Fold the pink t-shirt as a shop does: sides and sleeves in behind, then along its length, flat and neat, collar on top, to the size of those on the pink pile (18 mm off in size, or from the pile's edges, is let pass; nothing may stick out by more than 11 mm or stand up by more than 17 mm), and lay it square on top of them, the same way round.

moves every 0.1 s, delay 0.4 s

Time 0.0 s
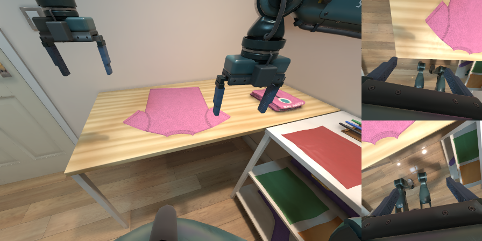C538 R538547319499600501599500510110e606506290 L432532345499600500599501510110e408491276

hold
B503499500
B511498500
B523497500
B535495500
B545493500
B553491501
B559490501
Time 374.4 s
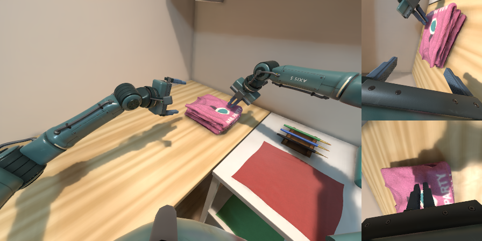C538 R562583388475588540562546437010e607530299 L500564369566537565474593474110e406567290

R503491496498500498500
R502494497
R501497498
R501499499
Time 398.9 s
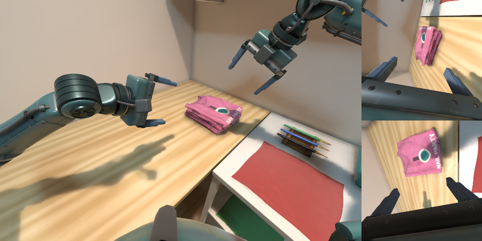C538 R553540356472588538562547437110e617519285 L491551335563545563468589468110e392560282

R500499499 L499499498
hold
hold
hold
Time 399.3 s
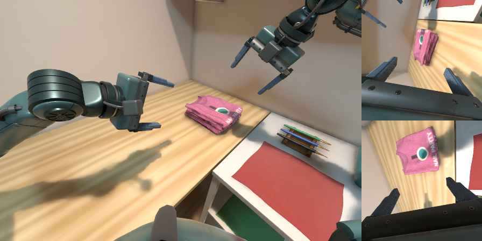C538 R553538352472588538562547437110e618518283 L489548328563547562467588467110e389557280

hold
hold
L501500501
hold
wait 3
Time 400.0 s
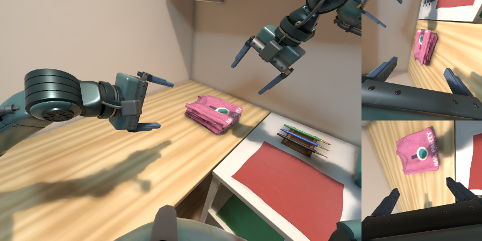C538 R553538352472588538562547437110e618518283 L489548328563547562467588467110e389557280

hold
hold
hold
hold
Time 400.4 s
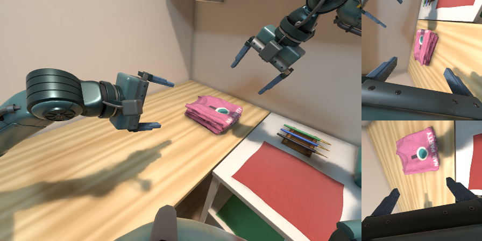C538 R553538352472588538562547437110e618518283 L490548328563547562467588467110e389557280

hold
hold
hold
hold
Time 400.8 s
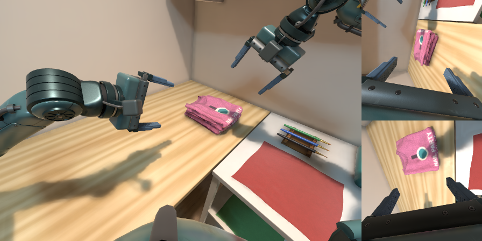C538 R553538352472588538562547437110e618518283 L490548328563547562467588467110e389557280

done
